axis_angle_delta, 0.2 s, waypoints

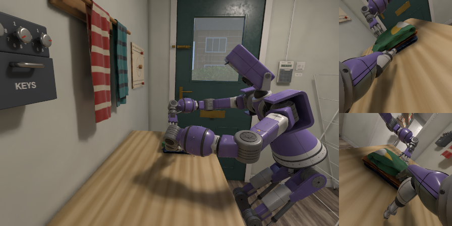R 588 -159 47, -1 21 -98, -4 98 21, 96, tips 15 -13 123, 21 106 124, 4 106 125, -13 107 122. L 577 183 9, 1 -7 -100, -8 99 -7, 29, tips 55 -104 75, 27 -143 97, 4 -153 103, -18 -145 97. Base. Camera 555 1020 449, 6 -98 -21, -100 -6 2

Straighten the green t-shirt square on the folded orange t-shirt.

right position: 0.0 0.0 0.0; thumb: 0.0 0.0 0.0; index: 0.0 0.0 0.0; ring: 0.0 0.0 0.0
left position: 0.0 -0.3 0.0; rotation: -0.35 0.59 0.73 0.7; gripper: 2.9; thumb: 0.0 0.0 0.0; index: 0.0 0.0 0.0; middle: 0.0 -0.1 -0.1; ring: 0.0 0.0 0.0
base: -0.1 0.0 0.0
